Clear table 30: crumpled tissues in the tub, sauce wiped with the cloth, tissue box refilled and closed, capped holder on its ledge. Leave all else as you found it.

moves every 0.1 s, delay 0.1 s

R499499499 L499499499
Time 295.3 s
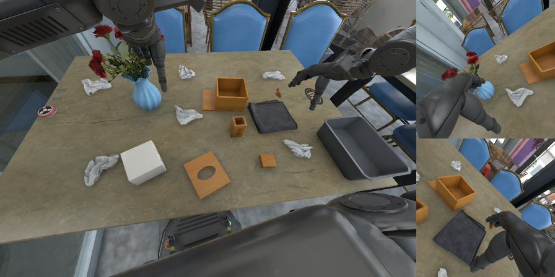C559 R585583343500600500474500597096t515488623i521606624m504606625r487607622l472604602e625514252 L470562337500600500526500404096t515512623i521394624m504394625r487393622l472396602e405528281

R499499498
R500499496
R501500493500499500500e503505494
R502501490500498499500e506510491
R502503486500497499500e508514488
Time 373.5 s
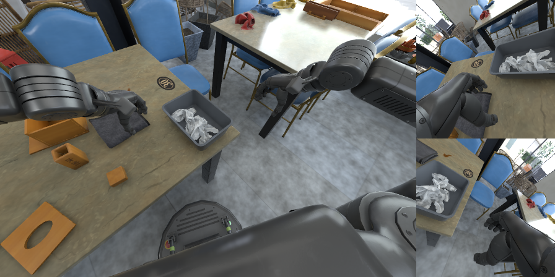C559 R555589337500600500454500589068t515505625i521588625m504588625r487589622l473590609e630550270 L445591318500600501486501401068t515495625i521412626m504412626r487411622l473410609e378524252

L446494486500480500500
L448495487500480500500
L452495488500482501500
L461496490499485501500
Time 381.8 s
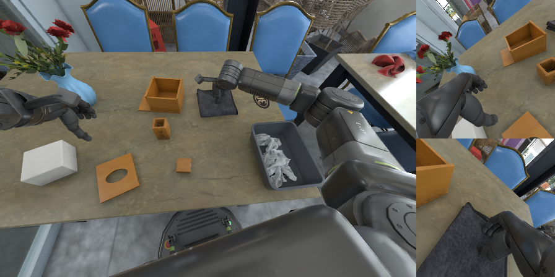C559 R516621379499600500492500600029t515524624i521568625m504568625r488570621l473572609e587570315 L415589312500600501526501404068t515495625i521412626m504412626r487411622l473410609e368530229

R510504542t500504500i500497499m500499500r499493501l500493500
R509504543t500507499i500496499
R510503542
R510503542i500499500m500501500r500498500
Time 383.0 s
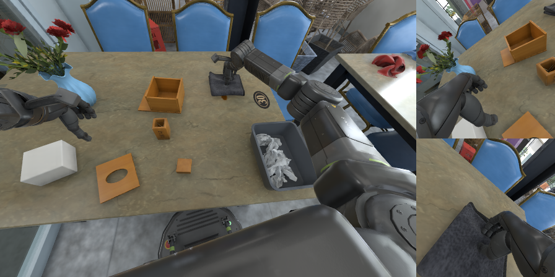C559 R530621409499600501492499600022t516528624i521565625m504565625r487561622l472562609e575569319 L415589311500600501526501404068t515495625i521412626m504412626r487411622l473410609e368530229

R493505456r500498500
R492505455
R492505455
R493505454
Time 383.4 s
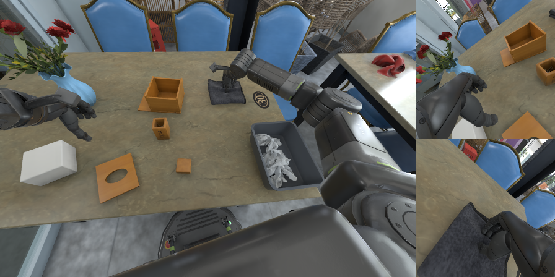C559 R528621394500600501492498600022t515528624i521564625m504565625r487560622l472562609e587571314 L415589311500600501526501404068t515495625i521412626m504412626r487411622l473410609e368530229

R493505454
R488505460
R480505470
R478505489
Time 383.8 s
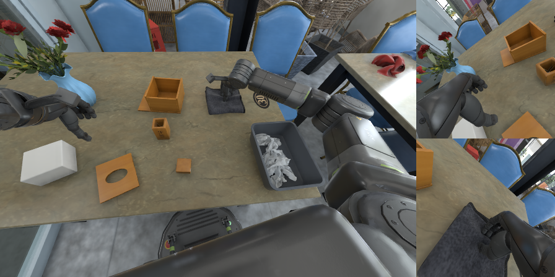C559 R524621379499600501493498600021t515528624i521564625m504565625r487560622l472562609e593573311 L415589311500600501526501404068t515495625i521412626m504412626r487411622l473410609e367530229

R485505512
R496505531
R504505540
R508505542
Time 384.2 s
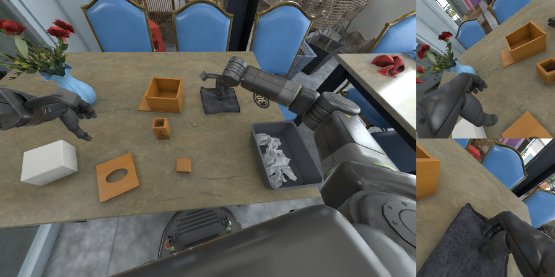C559 R519621385500600500492500600023t515525624i521562625m504563624r487558622l472562609e588574314 L415589312500600501526501404068t515495625i521412626m504412626r487411622l473410609e368530229

R509505541
R510505542
R510505542
R511505542
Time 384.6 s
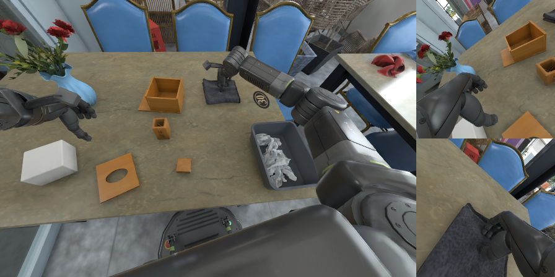C559 R522621400499600500492500600023t515524624i521562625m504563624r487558622l472562609e580573317 L415589312500600501526501404068t515495625i521412626m504412626r487411622l473410609e368530229

R512505541
R514504526
R515505500
R512504477
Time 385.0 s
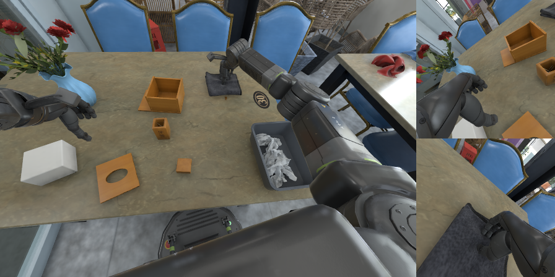C559 R526621413499600500492500600023t516525624i521562625m504563624r487558622l472562609e569570321 L415589311500600501526501404068t515495625i521412626m504412626r487411622l473410609e368530229

R506505463
R498505457
R493505455
R492505454
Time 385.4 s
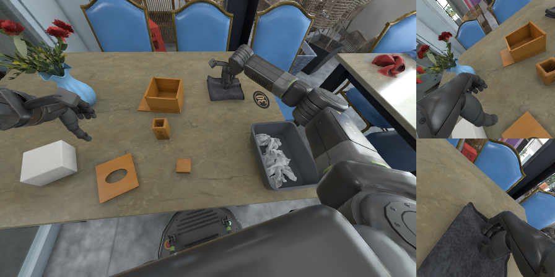C559 R527621400499600501492499600022t515528624i521564625m504565624r487559622l472562609e580573316 L415589311500600501526501404068t515495625i521412626m504412626r487411622l473410609e367530229

R492505454
R493505455
R493505455
R490505455
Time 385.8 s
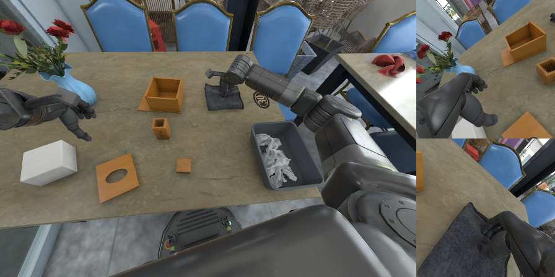C559 R524621385499600502492498600021t515528624i521564625m504565624r487559622l472562609e589575312 L415589311500600501526501404068t515495625i521412626m504412626r487411622l473410609e368530229

R484505456
R477505457
R472505457
R470505457
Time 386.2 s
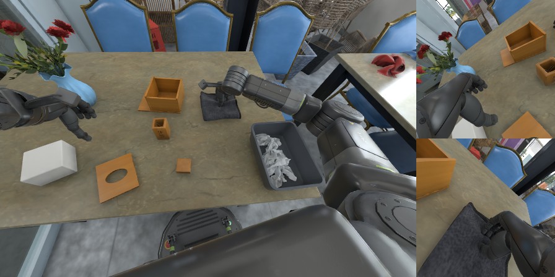C559 R517621370499600501493499600021t515528624i521564625m504565624r487559622l472562609e592577310 L415589312500600501526501404068t515495625i521412626m504412626r487411622l473410609e368530229

R470505458
R472505461
R476504466
R483504475
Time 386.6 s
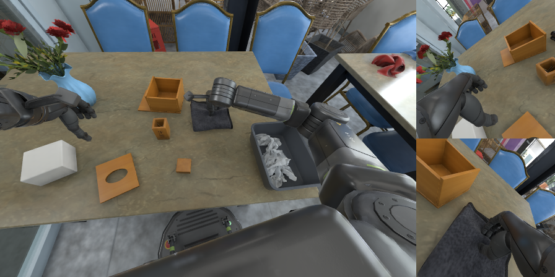C559 R506621356499600501493499600021t514528624i521564625m504565624r487559622l472562609e586581311 L415589312500600501526501404068t515495625i521412626m504412626r487411622l473410609e368530229

hold
hold
hold
R500495497 L490501495500498500500t500503500i500496500m500496500r500496500l500496499
R500484497 L478504490500496500500t500509500i500491500m500491500r500491500l500492497
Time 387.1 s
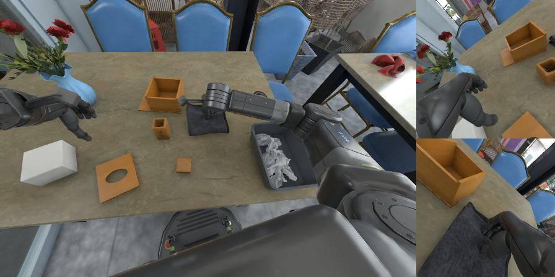C559 R503621352500600501493499600021t514528624i521564625m504565624r487559622l472562609e583582312 L415589311500600501526501404068t515495625i521412626m504412626r487411622l473410609e368530229

R502469497499499500500 L463508484500494500500t500514499i500489500m500486499r500489500l500489495
R505458497l500499500e503480507 L455510480500493500500t500514498i500487498m500486499r500487500l499489494
R516455495500497500500t500499500i500505500m500503500r500509499l500508500 L448511477500492500500i500491499r500490500
R527457492499494500500t500497500i500506500m500504500 L446512477500492500500
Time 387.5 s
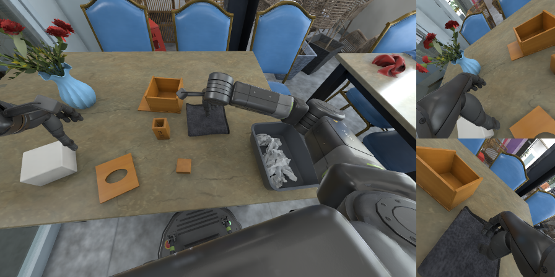C559 R504611350499600500492500600022t515527624i521563625m504565625r487559622l472561609e583578313 L403592307500600501533501406094t515508624i521400625m504398625r487399622l472400605e365537218

R538464489499492500500r500509500l500509500 L448512478500492501500
R543470488499491500500 L452511479499492501500
R543476488499492500500 L462508483499493501500
R539479489499492499500 L471506487499495500500
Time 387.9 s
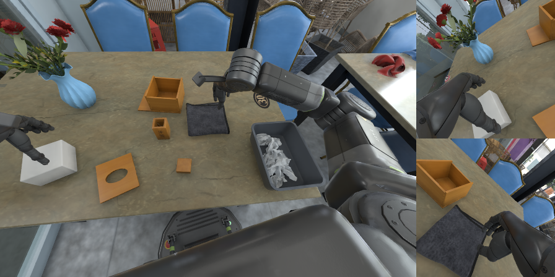C559 R516597347500600499483501599030t515524624i521569625m504569625r487569622l472571609e596570309 L383596299500600501543500410096t515512623i521394624m504394625r487393622l472399604e365547202

R531483491500493499500 L484503493
R524487493500495500500
R514493496
hold
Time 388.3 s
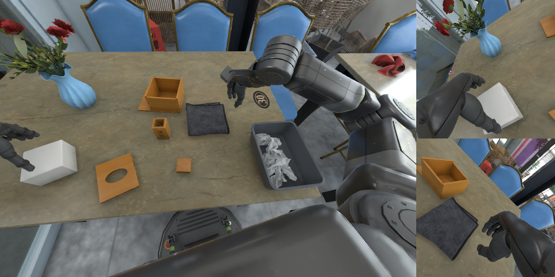C559 R528590343500600499474501596030t515524624i521569625m504569625r487569622l472571609e608565301 L374598296500600500547500411096t515512623i521394624m504394625r487393622l472399604e365550197

hold
hold
R500499500
hold
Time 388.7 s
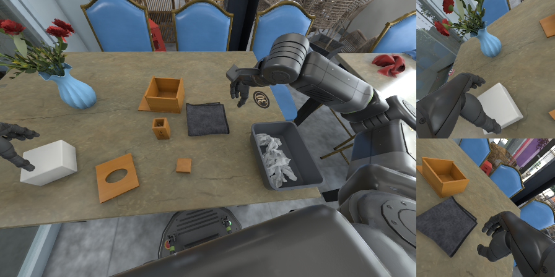C559 R530590343500600499473501596030t515524624i521569625m504569625r487569622l472571609e610565300 L375598295500600500547500411096t515512623i521394624m504394625r487393622l472399604e365550197

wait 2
L501499500
Lt500504499i500495498m500498499
Lt500512495i500486493m500491496r500495497l499495497
Lt500518489i500477485m500486492r500490494l499490493
Lt500519487i500482486m500480486r500481487l498482486
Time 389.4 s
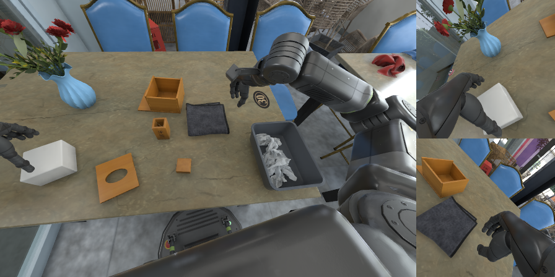C559 R530590343500600499473501596030t515524624i521569625m504569625r487569622l472571609e610565300 L375598296500600500547500411096t515520620i521385620m504388622r487390620l472397603e365550197

Lt498513489r500482486l498481483
Lt500506494i500496495m500490491
Lt500502496m500496496r500494494
Ll499496495
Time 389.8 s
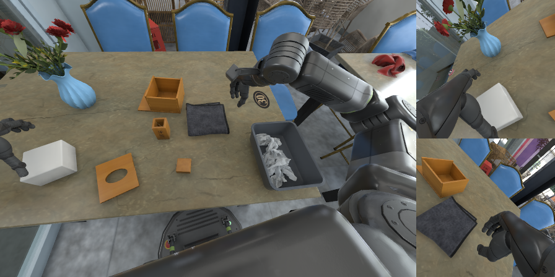C559 R530590343500600499473501596030t515524624i521569625m504569625r487569622l472571609e610565300 L375598296500600500547500411096t515536608i521371608m504371609r487371606l470378587e365550197

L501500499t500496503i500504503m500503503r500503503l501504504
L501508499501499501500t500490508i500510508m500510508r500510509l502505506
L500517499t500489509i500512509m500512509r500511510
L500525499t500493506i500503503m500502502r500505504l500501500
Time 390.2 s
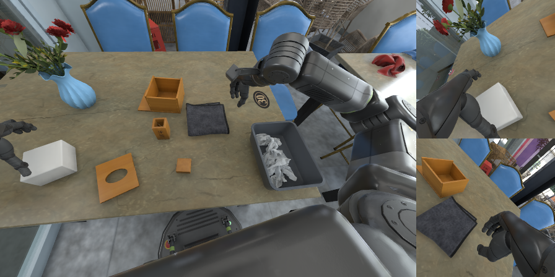C559 R530590343500600499473501596030t515524624i521569625m504569625r487569622l472571609e610565300 L375600296500600500547500412096t515530612i521377612m504376613r487376611l472382592e365550197

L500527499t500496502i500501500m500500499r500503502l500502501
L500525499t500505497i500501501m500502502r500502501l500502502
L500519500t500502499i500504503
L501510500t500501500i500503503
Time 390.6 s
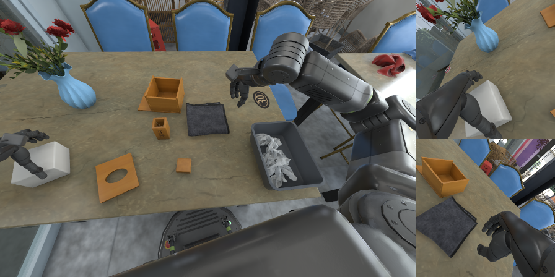C559 R530590343500600499473501596030t515524624i521569625m504569625r487569622l472571609e610565300 L374610295500600500547501412096t515527614i521380615m504380616r487381614l472384593e365551197

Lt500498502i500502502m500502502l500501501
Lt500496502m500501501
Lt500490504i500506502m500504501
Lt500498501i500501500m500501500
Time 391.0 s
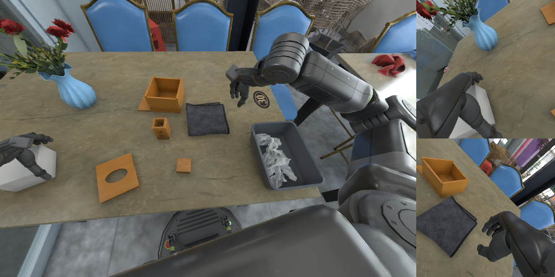C559 R530590343500600499473501596030t515524624i521569625m504569625r487569622l472571609e610565300 L375612295500600500547501412096t515524616i521383618m504382619r487382615l472385594e365551198

Li500499500
L500495500t500506497i500494497m500495498r500498498l500497498
L500484499
L496473498t500503498m500497498
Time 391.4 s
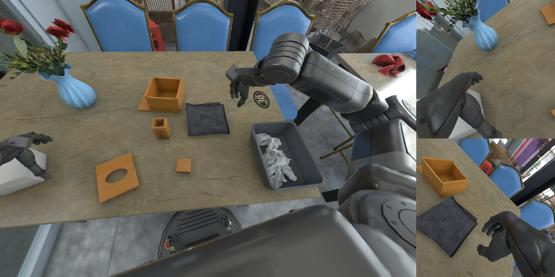C559 R530590343500600499473501596030t515524624i521569625m504569625r487569622l472571609e610565300 L375611296500600501547501412096t515524616i521382617m504381618r487381614l472384593e365551198

L485466494500501500500
L471469489500502499500
L458479485500503499500
L453490483499504500500
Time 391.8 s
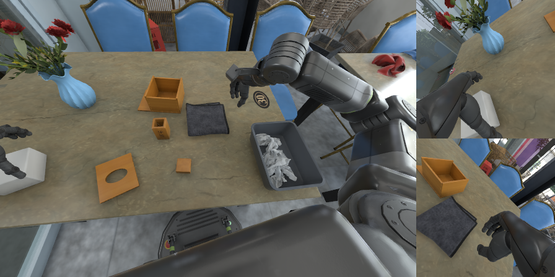C559 R530590343500600499473501596030t515524624i521569625m504569625r487569622l472571609e609565300 L367600293500600501546501411096t515526615i521380616m504380617r487380613l472384593e366552194

L457495485
L469497489500502500500
L485498494
L495499497
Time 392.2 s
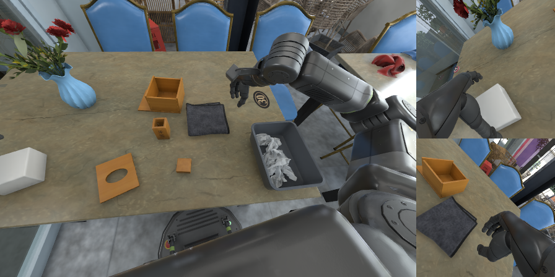C559 R530590343500600499473501596030t515524624i521569625m504569625r487569622l472571609e610565300 L353598288501600500543500410096t515526615i521380616m504380617r487380613l472384593e368555188

hold
hold
L501507500t500499501i500501501m500501501l500501501
L501516500499500501500t500498501m500501500r500503502
L501525500t500491504i500505502m500503501
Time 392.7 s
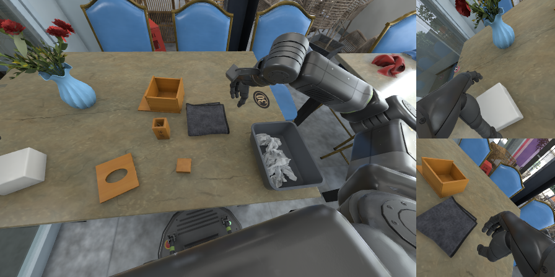C559 R530590343500600499473501596030t515524624i521569625m504569625r487569622l472571609e610565300 L352599288500600500542500409096t515526615i521380616m504380617r487380613l472384594e368555187

L501527500t500498501i500502501m500501500r500502502
L501525500t500494503i500505502m500502501
L501519500t500489504i500507503m500503501
L500510500t500503499i500499500m500500501
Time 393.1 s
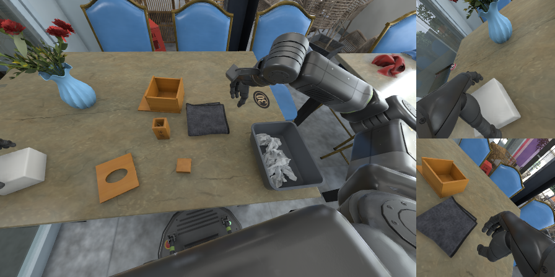C559 R530590343500600499473501596030t515524624i521569625m504569625r487569622l472571609e610565300 L352609288500600499542499409096t515521618i521384618m504382617r487382615l472385594e368555188

Lt500501499i500498499
L501500499t500509496i500495498
Lt500504498
Lm500501501
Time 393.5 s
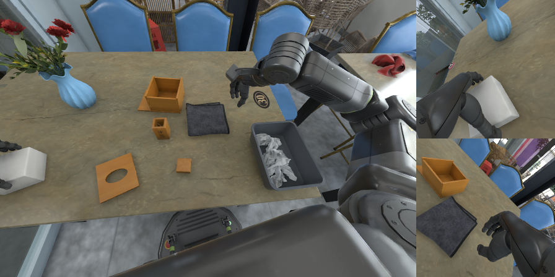C559 R530590343500600499473501596030t515524624i521569625m504569625r487569622l472571609e610565300 L352612288500600499542500409096t515520618i521385618m504382618r487382615l472385594e368555188

hold
Lt500499501i500502502m500503502r500503502l500503502
Lt500492505i500508505m500508505r500509505l500508506
Lt500489506i500513507m500512506r500512506l500511508
Lt500490505i500514506m500513504r500512504l500510507
